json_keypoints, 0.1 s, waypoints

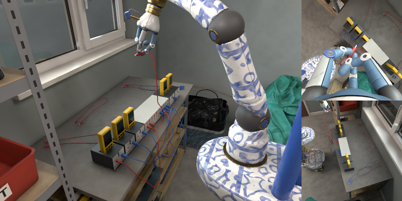R 513 -3 1278, 29 27 -92, 29 -94 -19, 12, tips 0 -6 141, -18 -10 95, -8 13 147. Base. Camera 77 726 1501, 42 -78 -47, -89 -46 -4
{"arm": {"points": [478.5, -35.4, 1388.8, 508.2, 11.9, 1281.4, 517.3, -17.9, 1275.5], "thumb": [0.0, -6.3, 141.1], "index": [-17.9, -10.1, 94.8], "middle": [-7.7, 12.7, 147.4]}, "base": [0.0, 0.0, 0.000]}

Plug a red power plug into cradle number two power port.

{"arm": {"points": [442.6, 4.9, 1375.5, 471.0, 61.1, 1272.3, 481.4, 34.7, 1264.9], "thumb": [0.0, 6.8, 131.9], "index": [-17.8, -10.0, 95.5], "middle": [2.3, -10.5, 136.4]}, "base": [0.0, 0.1, 0.000]}
